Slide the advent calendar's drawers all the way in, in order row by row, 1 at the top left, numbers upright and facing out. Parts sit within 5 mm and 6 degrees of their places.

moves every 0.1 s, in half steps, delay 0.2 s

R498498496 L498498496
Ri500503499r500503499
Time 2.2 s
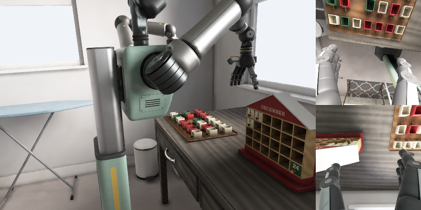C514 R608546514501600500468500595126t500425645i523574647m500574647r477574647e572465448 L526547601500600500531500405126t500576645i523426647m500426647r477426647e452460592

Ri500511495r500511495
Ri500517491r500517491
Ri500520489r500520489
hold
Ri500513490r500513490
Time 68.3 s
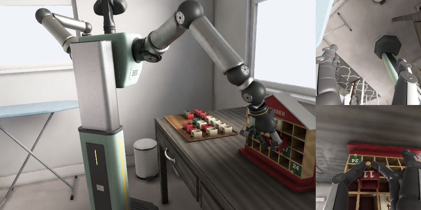C514 R602593436537592514458503591006t500487645i523578645m500511646r477586642e534471462 L372528669500600500592500460126t500576645i523426647m500426647r477426647e329441609

R517494504
R515498503
R511504498
R507508493
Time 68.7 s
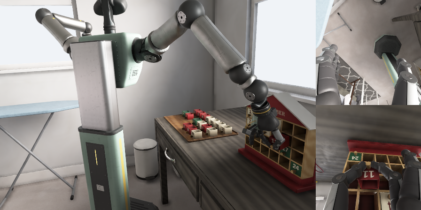C514 R605593437537592513458504591006t500487645i523578645m500511646r477586642e535471463 L372528669500600500592500460126t500576645i523426647m500426647r477426647e329441609

R505506496500502500500
R506498502498504503500
R509490511496510509500
R512488518494516513500
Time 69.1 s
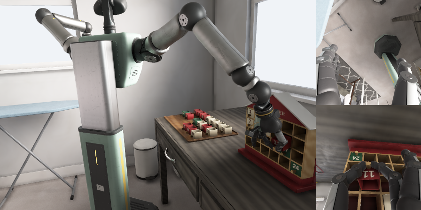C514 R607594436536592512459504591006t500487645i523578645m500511646r477586642e537472463 L372528669500600500592500460126t500576645i523426647m500426647r477426647e329441609

R514486519494516515500
R512486518496516517500
R508492510498510511500
hold
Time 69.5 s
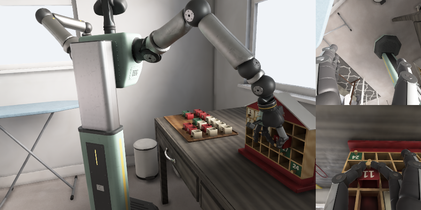C514 R609591439528596506468504595006t500487645i523578645m500511646r477586642e541469468 L372528669500600500592500460126t500576645i523426647m500426647r477426647e329441609

hold
hold
hold
hold
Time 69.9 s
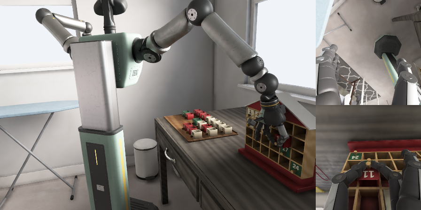C514 R610591440525597504471503596006t500487645i523578645m500511646r477586642e544468470 L372528669500600500592500460126t500576645i523426647m500426647r477426647e329441609

R499496502
hold
R499496502
hold
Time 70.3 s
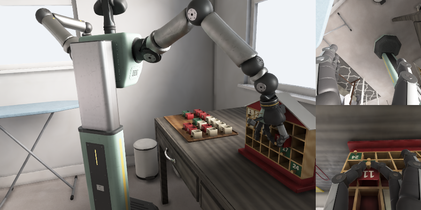C514 R610591440525597504471503596006t500487645i523578645m500511646r477586642e544468470 L372528669500600500592500460126t500576645i523426647m500426647r477426647e329441609

hold
hold
R503500502504496491500t500505498m500492497
R509500504508490481500t500501500m500499500
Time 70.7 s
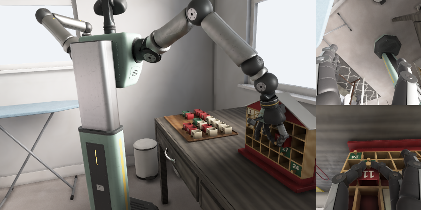C514 R610591440525597504471503596006t500487645i523578645m500511646r477586642e544468470 L372528669500600500592500460126t500576645i523426647m500426647r477426647e329441609

R511500502511488476500t500499500m500501500
R513498502513488475500
R515498503514486473500t500499499m500500499
R514500505514486473500t500499499m500501499
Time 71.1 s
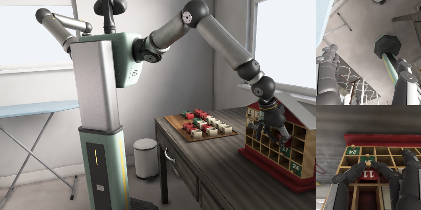C514 R613591441537592512465502594010t500486645i523578645m500513647r477586642e539470466 L372528669500600500592500460126t500576645i523426647m500426647r477426647e329441609

R511500502513486475500t500495499i500502499m500505499r500501499
R506500502511488476500t500495500i500513493m500505500r500508494
R502500501506494485500t500495500i500514492r500512491
R500500500502498494500t500498500i500516490r500513490
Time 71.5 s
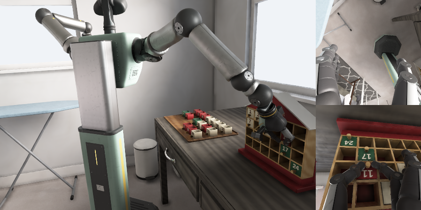C514 R616591442554580527455500589016t500482645i523580644m500516646r477587641e530481457 L372528669500600500592500460126t500576645i523426647m500426647r477426647e329441609

Ri500513491r500510492
Ri500510492
R501498503i500508494r500504497
Rt500499501
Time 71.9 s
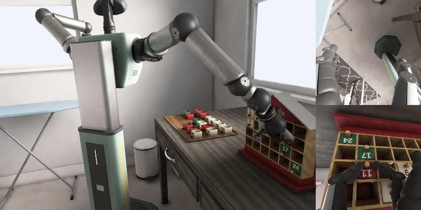C514 R616591442556578528454501589019t500481644i523598633m500518646r477600631e529482456 L372528669500600500592500460126t500576645i523426647m500426647r477426647e329441609

R486498503t500494501m500504500
R460500502t500492501m500505500
R440506520498502503500t500495500
R439510550495504511500t500498500
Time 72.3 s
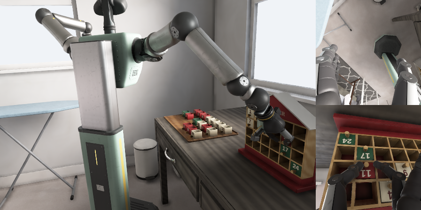C514 R612592443556578528454500589025t500478645i523603629m500520646r477603629e526480456 L372528669500600500592500460126t500576645i523426647m500426647r477426647e329441609

R447514578493506514500
R452518591491506516500
R456518596493506517500
R454520595493506517500e548456543
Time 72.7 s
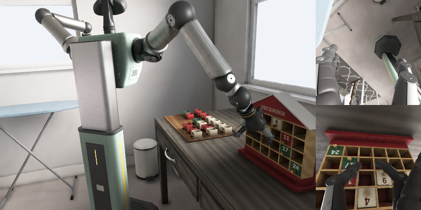C514 R600595457549584522458501591030t500475645i523603629m500523646r477602629e527469460 L372528669500600500592500460126t500576645i523426647m500426647r477426647e329441609

R453520597493506517500e556462546
R453520597493506517500
R453520597494506515500
R453520597494506515500
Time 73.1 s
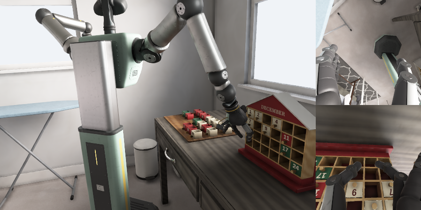C514 R591598475540590516462501592030t500475645i523603629m500523646r477602629e534463466 L372528669500600500592500460126t500576645i523426647m500426647r477426647e329441609

R454518595494506515500
R455518598493506517500
R456516596493506517500
R454514595496506517500
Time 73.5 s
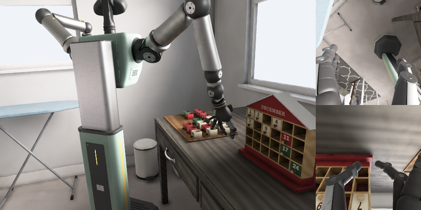C514 R581603496530595509466502594030t500475645i523602629m500523646r477602629e542461472 L372528669500600500592500460126t500576645i523426647m500426647r477426647e329441609

R453512597497506512500
R453510597498504506500
R452508595
R451504597500502500500
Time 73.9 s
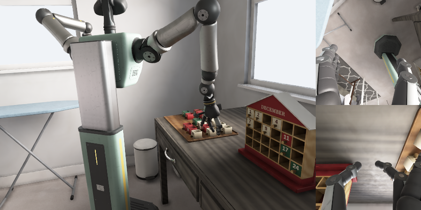C514 R569606520520598504470502595030t500475645i523602629m500523646r477602629e556468480 L372528669500600500592500460126t500576645i523426647m500426647r477426647e329441609

R453502597e552570533
R452502598500502500500
R451502597500504500500
R452502595
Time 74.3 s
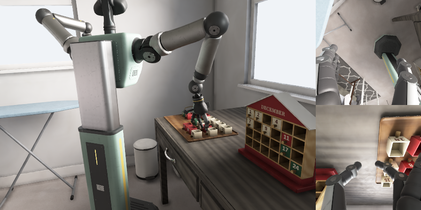C514 R560607539520598504471502596030t500475645i523602629m500523646r477602629e564478486 L372528669500600500592500460126t500576645i523426647m500426647r477426647e329441609

R452502595500504500500
R453502594
R460500579
R473500554e513560587
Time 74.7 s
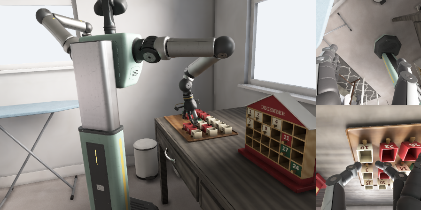C514 R548608563520598504473501596030t500475645i523602629m500523646r477602629e579508510 L372528669500600500592500460126t500576645i523426647m500426647r477426647e329441609

R480500532500502500500e509518569
R484500528e510496567
R485500529e507492568
R485500529e504494566
